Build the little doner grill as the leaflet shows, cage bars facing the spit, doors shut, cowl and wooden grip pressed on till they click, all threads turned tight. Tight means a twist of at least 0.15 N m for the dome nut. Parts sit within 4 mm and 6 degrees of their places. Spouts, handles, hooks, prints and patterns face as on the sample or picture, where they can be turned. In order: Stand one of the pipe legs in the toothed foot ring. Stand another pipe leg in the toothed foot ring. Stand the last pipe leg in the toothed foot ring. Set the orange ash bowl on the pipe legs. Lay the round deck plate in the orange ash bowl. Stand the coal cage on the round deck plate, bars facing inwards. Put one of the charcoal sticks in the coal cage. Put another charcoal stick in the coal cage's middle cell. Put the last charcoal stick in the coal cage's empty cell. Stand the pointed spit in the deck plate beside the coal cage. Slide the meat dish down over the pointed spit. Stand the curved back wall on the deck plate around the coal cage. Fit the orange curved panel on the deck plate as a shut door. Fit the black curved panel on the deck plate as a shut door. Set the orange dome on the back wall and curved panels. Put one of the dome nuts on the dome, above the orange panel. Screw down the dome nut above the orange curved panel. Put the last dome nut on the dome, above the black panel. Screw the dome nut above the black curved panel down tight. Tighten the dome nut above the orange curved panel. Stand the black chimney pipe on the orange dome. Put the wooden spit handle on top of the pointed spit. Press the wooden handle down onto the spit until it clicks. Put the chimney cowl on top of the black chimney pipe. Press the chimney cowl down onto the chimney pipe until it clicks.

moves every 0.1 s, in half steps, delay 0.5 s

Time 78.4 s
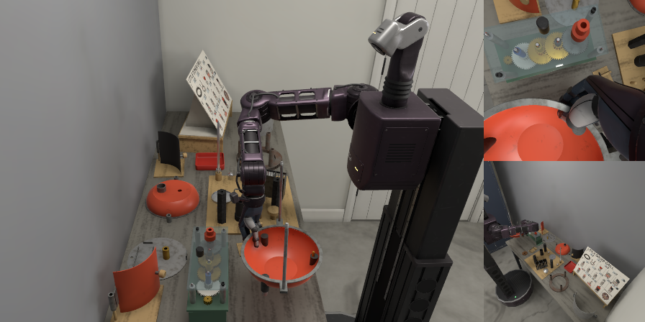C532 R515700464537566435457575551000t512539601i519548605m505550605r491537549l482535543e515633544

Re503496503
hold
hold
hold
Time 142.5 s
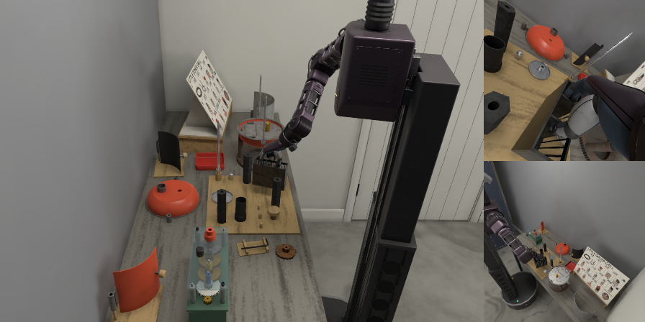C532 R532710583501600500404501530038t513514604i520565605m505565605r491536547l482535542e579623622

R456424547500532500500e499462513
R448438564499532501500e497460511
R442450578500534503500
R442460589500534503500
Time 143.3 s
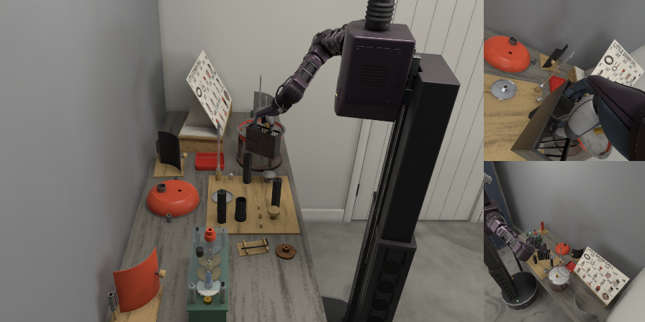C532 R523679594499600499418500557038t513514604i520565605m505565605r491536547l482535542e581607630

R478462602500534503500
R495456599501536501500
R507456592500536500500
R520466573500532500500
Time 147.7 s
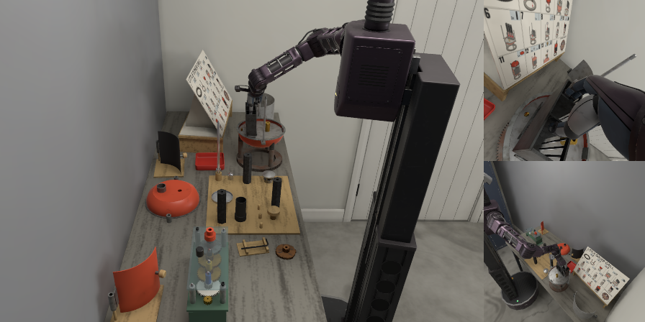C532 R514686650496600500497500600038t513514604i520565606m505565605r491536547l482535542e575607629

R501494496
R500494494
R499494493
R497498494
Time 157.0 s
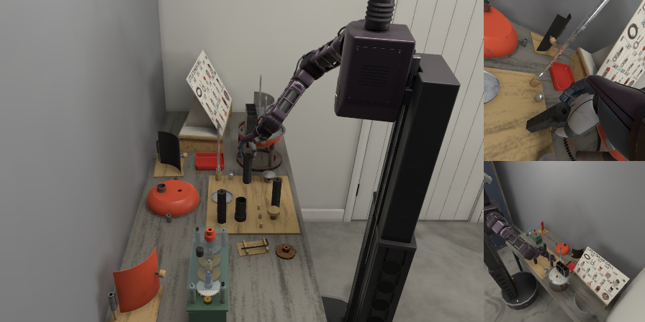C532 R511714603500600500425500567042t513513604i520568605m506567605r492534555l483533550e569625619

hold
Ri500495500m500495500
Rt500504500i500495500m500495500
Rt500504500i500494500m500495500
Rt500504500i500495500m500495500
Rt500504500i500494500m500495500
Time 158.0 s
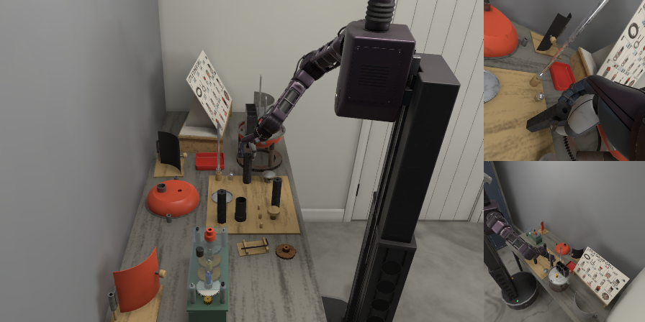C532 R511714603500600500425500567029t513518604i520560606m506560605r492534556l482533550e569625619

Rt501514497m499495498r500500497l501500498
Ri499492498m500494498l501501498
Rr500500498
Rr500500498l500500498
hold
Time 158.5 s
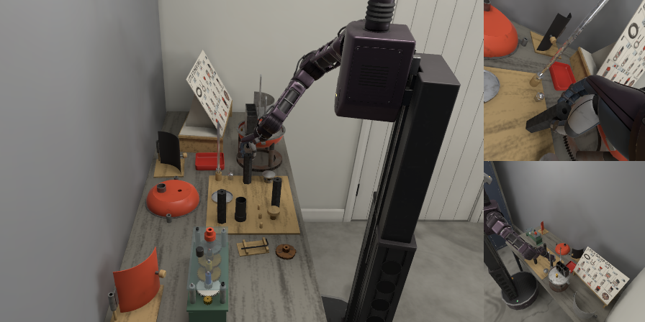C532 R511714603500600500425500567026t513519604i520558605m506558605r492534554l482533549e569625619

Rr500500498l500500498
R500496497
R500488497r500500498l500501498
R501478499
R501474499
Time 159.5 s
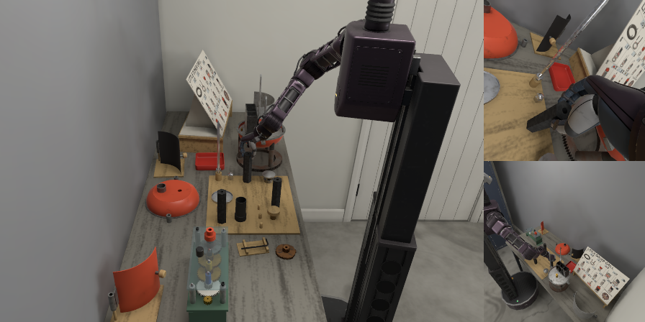C532 R511712603500600500425500566026t513519604i520558605m506558605r492533549l482534544e570624619

hold
R500490497
R500474497
R500448500
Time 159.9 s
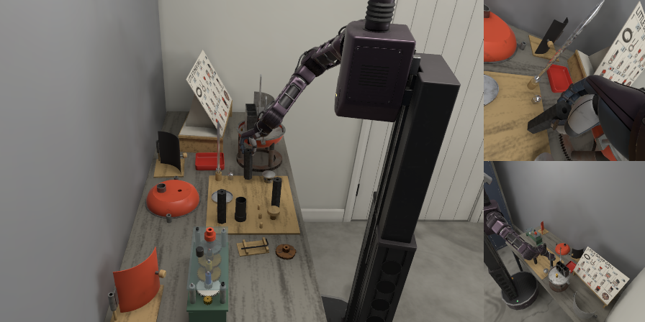C532 R512709603500600500425500567026t513519604i520558605m506558605r492534548l482535543e570622621

R500426500500498500500
R503408503499496499500e516444530
R503398506499494499500
R503390508499492499500
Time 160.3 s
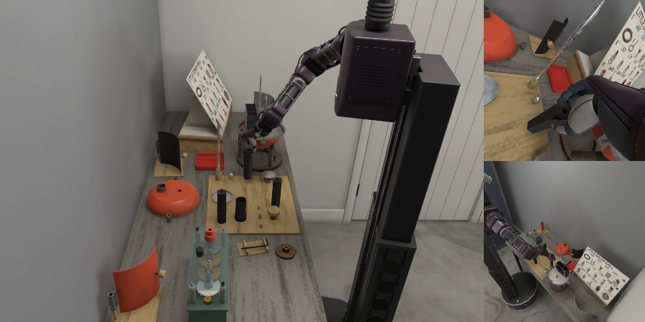C532 R511708603500600500425500567026t513519604i520558606m506558605r491535547l482535543e570622621

R506394514497492497500
R506394523497492497500
R507398533499494499500
R509404545499494499500
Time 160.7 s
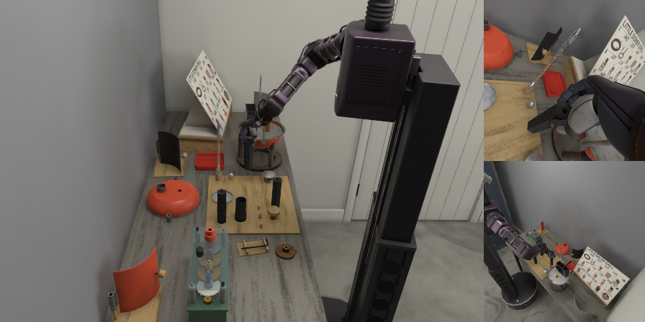C532 R511695604500600500425500566026t513519604i520558606m506558605r491535547l482535543e573615625

R510412558499492499500
R511424574499492499500
R512442585499492499500
R509456596499494499500
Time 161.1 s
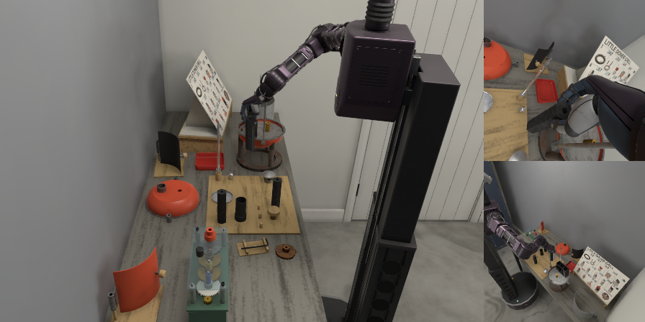C532 R512673607502600498421502561026t513519604i520558606m506558605r491535547l482535543e580602631

R504468600500494500500
R502478603
R499488606501496501500
R496498600501494501500
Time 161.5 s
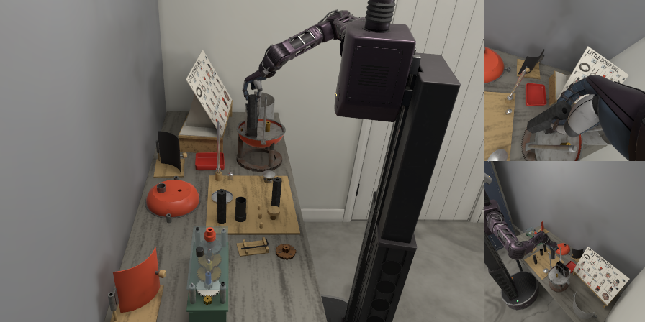C532 R514655619503600497418504557026t513519604i520558606m506558605r491535547l482535543e592590633

R492506591501492504500
R492514568503492506500
R494518540503492506500
R497514517503492506500
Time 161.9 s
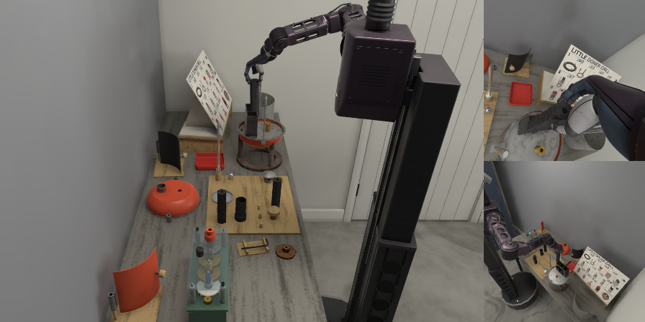C532 R516648640503600496416504554026t513519604i520558606m506558605r491535547l482535543e599585633

R500506503
hold
Rt502513497i499492498r500501500
hold
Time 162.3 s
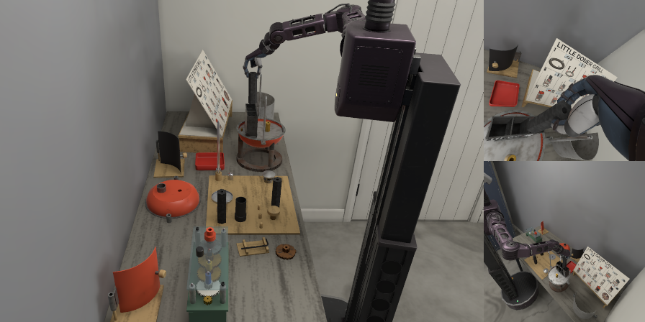C532 R514649658501600497413502550026t513519604i520558606m506558605r491535547l482535543e598586633

hold
hold
hold
R500498494
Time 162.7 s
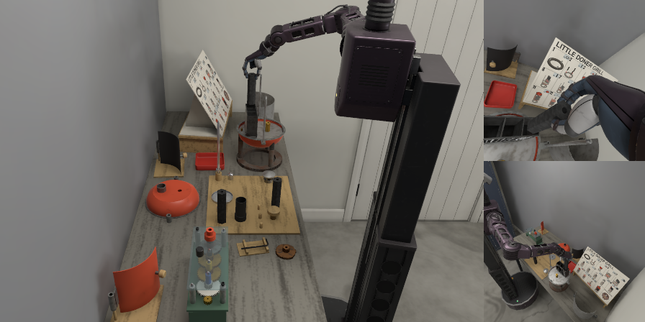C532 R514652661498600498412500547026t513519604i520558606m506558605r491535547l482535543e597587633

hold
hold
hold
R500500497
R500504497
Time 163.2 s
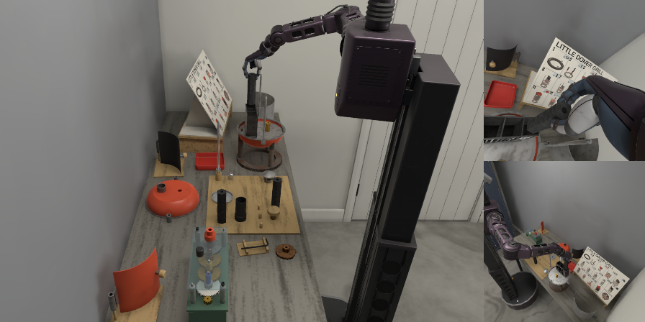C532 R514652661498600498412500547026t513519604i520558605m506558605r491536547l482535543e597587633

R500508497
R500510497500498500500
R499510496
R499510496
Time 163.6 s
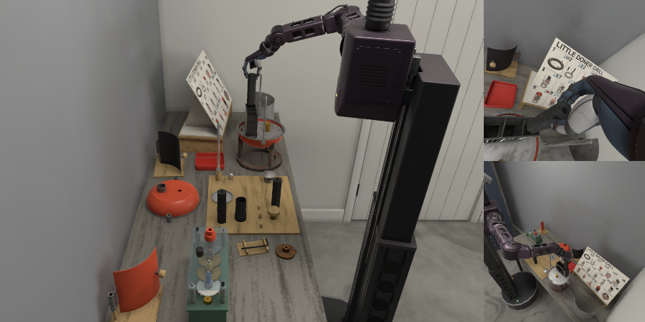C532 R514652661498600498412500547026t513519604i520558605m506558605r491536547l482535543e597587633

R500508497
R500508497
R501506496
hold
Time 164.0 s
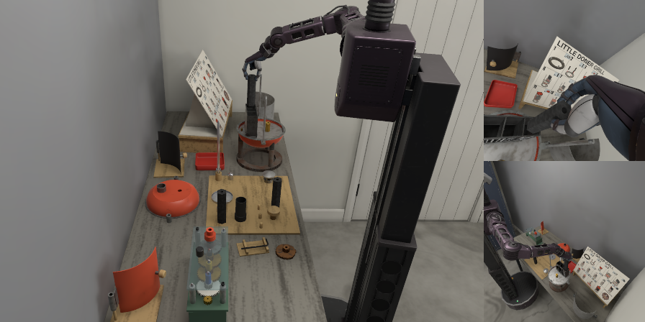C532 R514653661498600498411500546026t513519604i520558605m506558605r491536547l482535543e597587633

hold
hold
R500516497
R500534497
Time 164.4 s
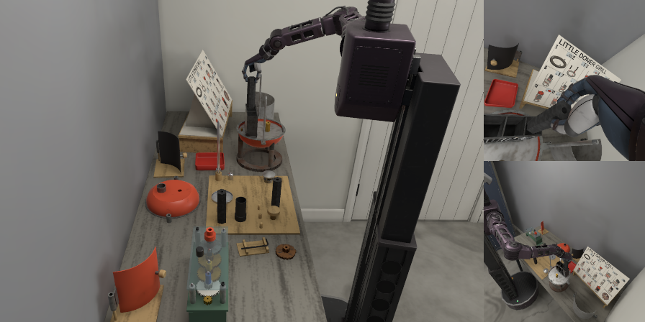C532 R514656661498600498411500546026t513519604i520558605m506558605r491536547l482535543e596588633

R500550497
R500558497501500499500
R500562497
R500560497
R500550497e477516497
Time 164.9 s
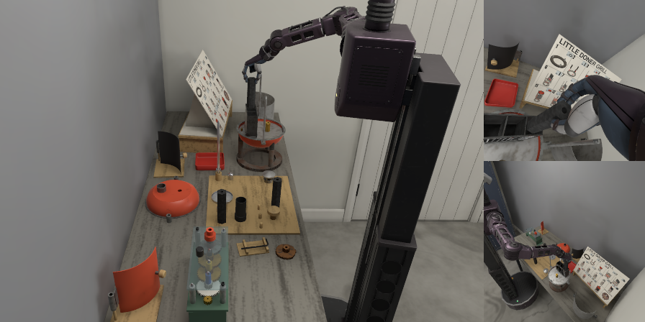C532 R514657660498600498411500546026t513519604i520558605m506558605r491536547l482535543e596589633

R501538496501502501500
R500526497
R503520497
R500510497
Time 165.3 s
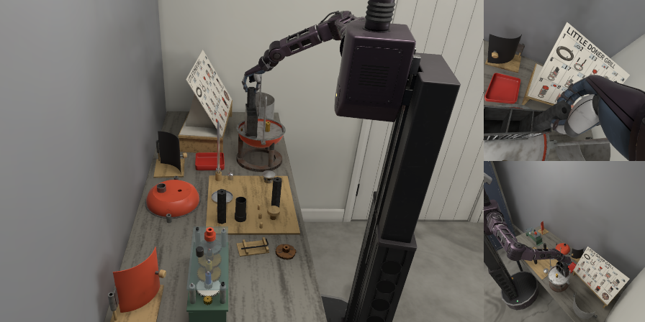C532 R514668661499600498411500546026t513519604i520558605m506558605r491536547l482535543e592593633

hold
R501500496
hold
hold
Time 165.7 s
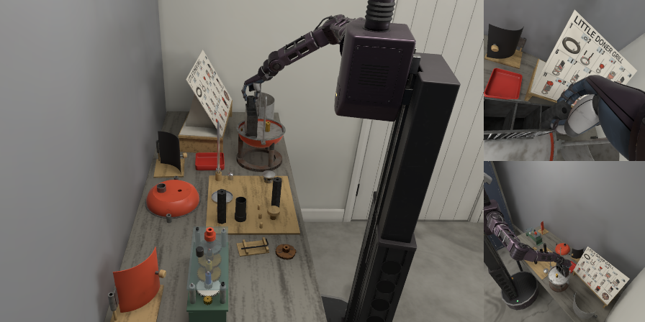C532 R514677661498600498412499547026t513519604i520558605m506558605r491536547l482535543e588596633

Rt501507499i499496499m500497500
Rt500499500i500499500m500499500
R500498497t500498500i500502500m500502500
Rt500496500i500504500m500504500
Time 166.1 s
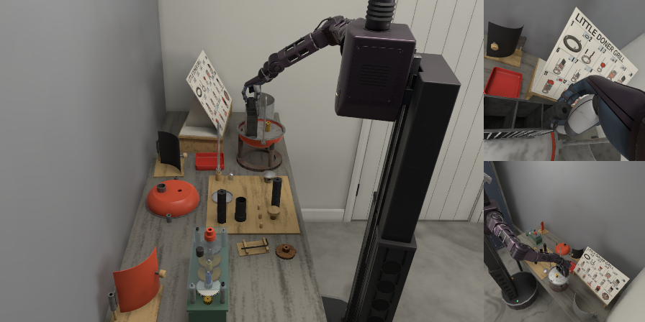C532 R514678661498600498412499547026t513519604i520557605m506558605r491536547l482535543e587597633

R500498497t500494500i500510500m500508500r500500501l500500501
Rt500495500i500508500r500499504l501497503
Ri500504500r500499503l500499503
Rr500499505l501498503
Rm499500500r500499504l500500504
Rr500499504
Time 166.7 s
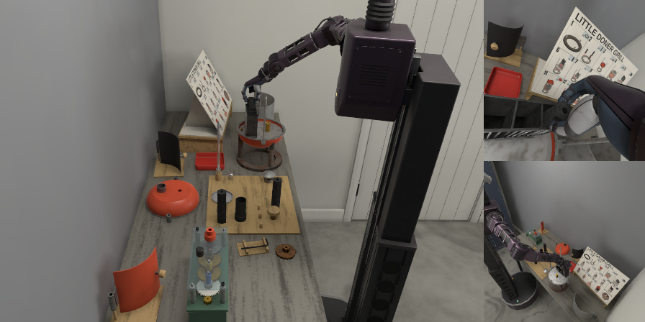C532 R514678661498600498412499547033t513516604i520561606m506561605r491536547l482535543e588597633

Rr500500502
R501494496t500498500i500502500m500502500r500500501l500500501
R501484496r500500501
R500470497
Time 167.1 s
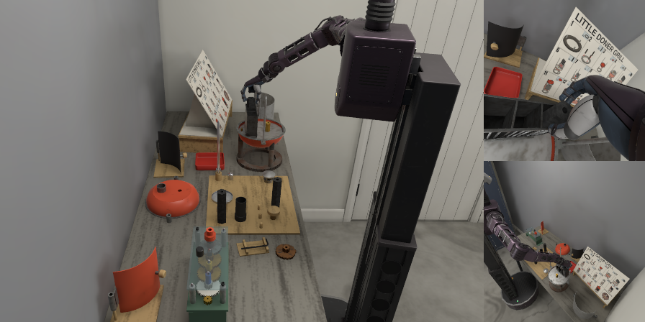C532 R514678661498600498412499547042t513512604i520567606m506566605r492534552l482533547e588597633

R500458497
R499452487500496500500
R493454467497488500500
R487462442496482501500
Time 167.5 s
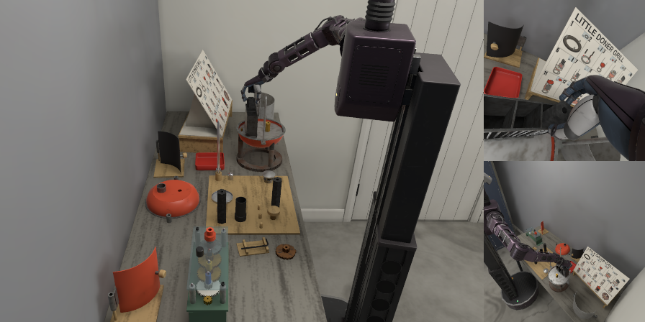C532 R514678661498600498412499547044t513511604i520568606m505567605r492534555l482533549e588596633

R483476415496478501500
R484488397496478501500
R487500388496478501500
R493506385496480501500
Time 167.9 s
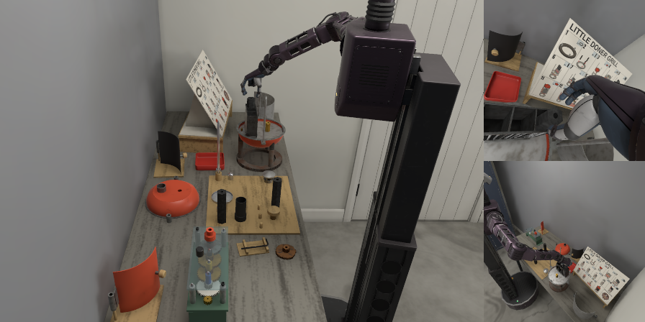C532 R514670660498600498411499545046t513510604i520569606m505568605r492534556l482533550e591593633

R498514388496482501500
R503520387497484500500
R507524391497484500500
R512528394497486500500
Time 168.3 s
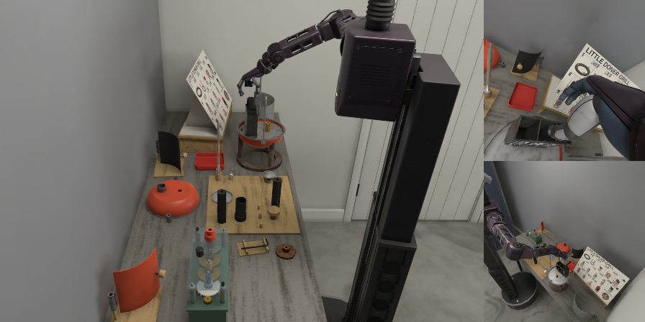C532 R511665643498600495405499532046t513510604i520569606m505568605r492534556l482533550e593591633

R520534392499488499500
R525538395500490500500e479528496
R529542400500490500500
R532544402501490499500
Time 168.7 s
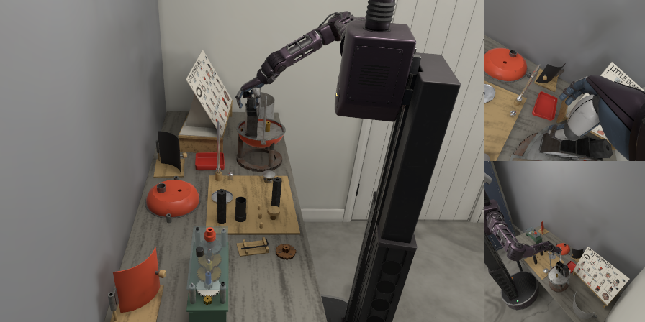C532 R511668621498600493402499520046t513510604i520569606m505568605r492534556l482533550e592593633

R537548407501492499500
R541552408503492500500
R545554412503494500500
R548558415504496499500
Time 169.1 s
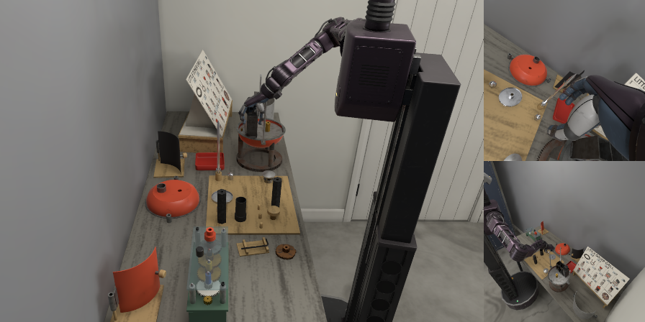C532 R515676600499600493401499512046t513510604i520569606m505568605r492534556l482533550e589598632

R551560421504496499500
R551560429506496500500e491564466
R549558439506498500500
R538550453506498500500
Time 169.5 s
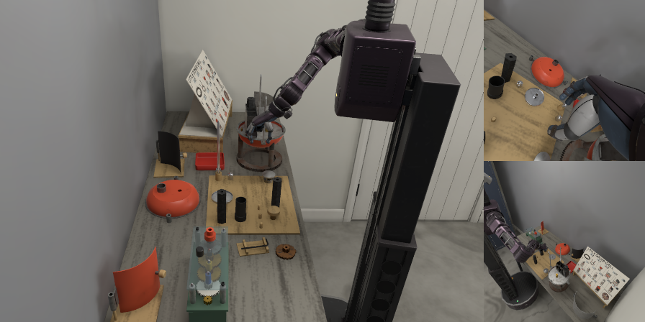C532 R522686581499600494400500506046t513510604i520569606m505568605r492534556l482533550e584608630

R527540470504496499500
R516526484
R507512493
hold
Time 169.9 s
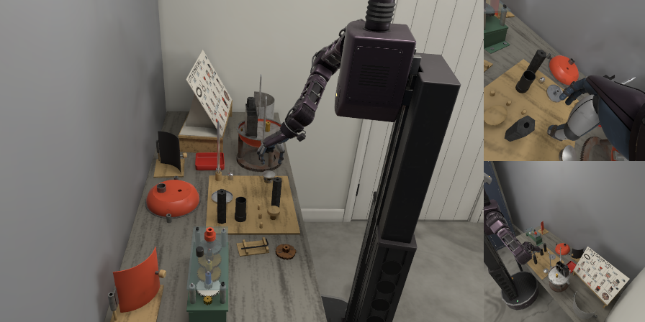C532 R533698566500600497400500503046t513510604i520569606m505568605r492534556l482533550e582622623

R499500499
hold
hold
hold
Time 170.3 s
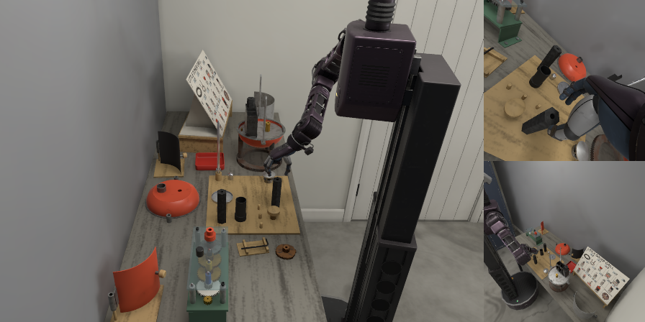C532 R538705561500600500400500502046t513510604i520569606m505568605r492534556l482533550e582630618

hold
R499500501
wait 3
R500512497
R500524497503498500500
R500532497
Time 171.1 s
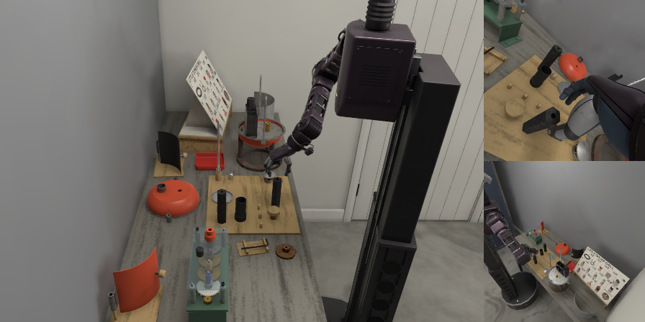C532 R538705561500600499400500502046t513510604i520569606m505568605r492534556l482533550e582630618

R500532497
R500530500
R499524499
R500514497
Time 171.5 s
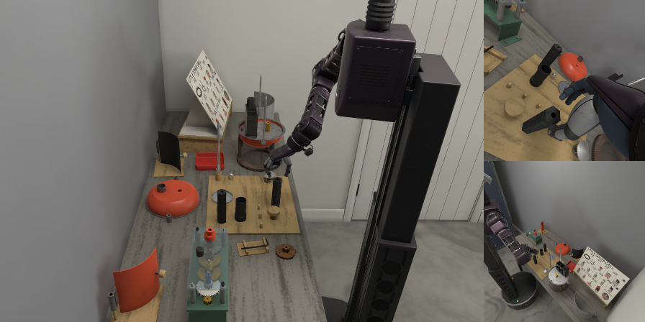C532 R538707561500600500400500502046t513510604i520569606m505568605r492534556l482533550e582630618

hold
hold
hold
Rt500506500i500495500m500495500
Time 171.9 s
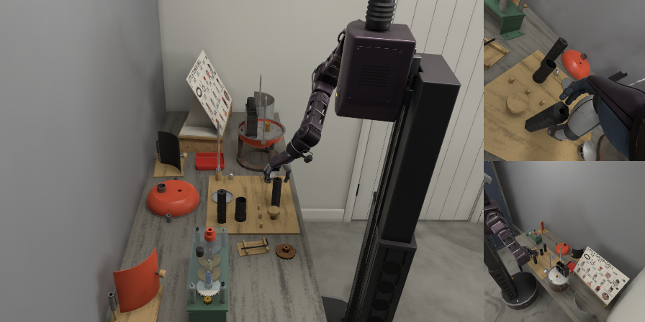C532 R538713561500600501400500501046t513510604i520569606m505568605r492534556l482533550e582633615

hold
Ri500495500m500495500
Rt500504500i500494500m500495500
Rt500504500i500494500m500495500
Ri500494500m500495500
Rt499504500i500494500m500495500
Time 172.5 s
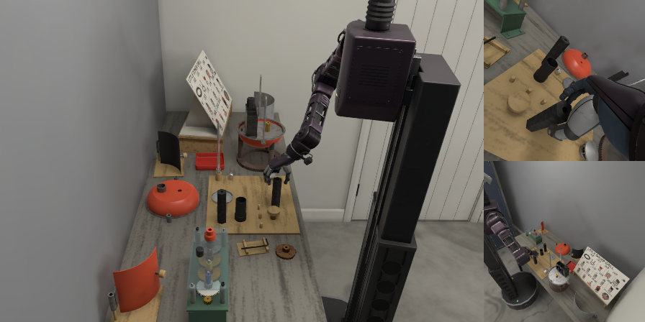C532 R538714561500600501400500501044t513511604i520567606m505567605r492534556l482533550e582634615

Rt500499500i499499500m500495500
Rt500505499i499497499m500499499
Rt501511498i499495499m500498499r500500498l501500499
Rt501516496i499493498m500496498l501500498
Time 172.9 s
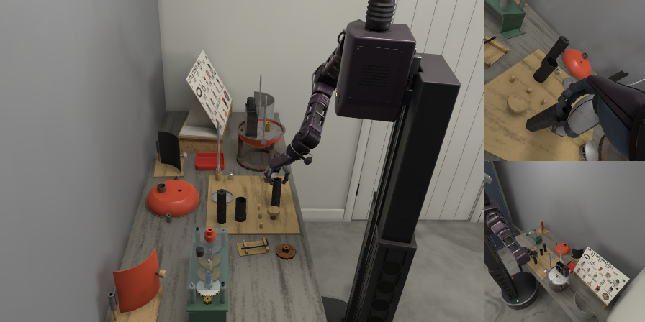C532 R538714561500600501400500501030t513517604i520560606m505560605r492534556l482533550e582634615

Rt501514497m500495498r500500497
Rt501514497i499491498m500493498l501500498
Rr500500498l500500498
Rr500500498
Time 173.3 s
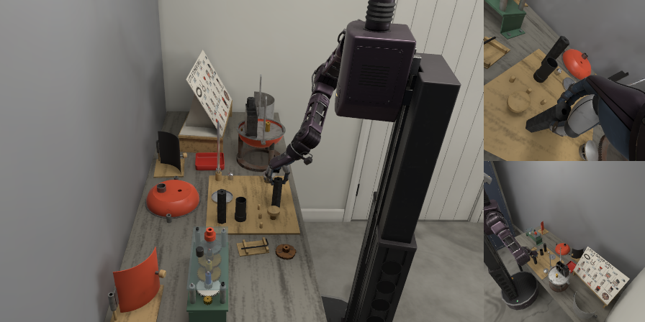C532 R538714561500600501400500501028t513516605i520557606m505557605r492534556l482533550e582634615

Ri499492498r500500498l500500498
hold
R499498499r500500498l500501498
R499488499
R499478499e494488511
R500474497r500501498l500501499
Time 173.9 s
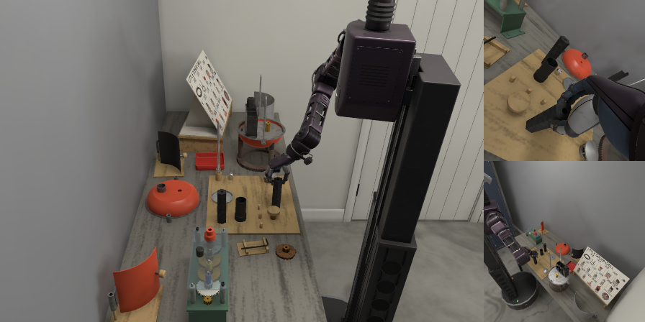C532 R538714561500600501400500501026t513519604i520557606m506557605r492534551l482533546e582634615

R500476497
R500484497
hold
hold
Rt502514497r500501499
